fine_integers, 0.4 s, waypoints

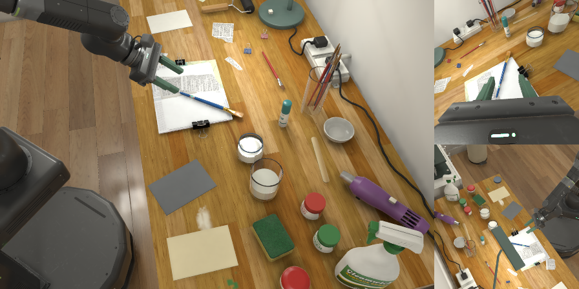R 475 -307 144, 40 -61 -68, -90 -39 -19, 52. Camera -77 -783 871, 48 30 -82, 53 -85 0
47546,-30748,14370,21447,-15437,10762,5213

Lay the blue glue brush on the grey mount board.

54279,-31410,9801,18918,-17159,7375,4813
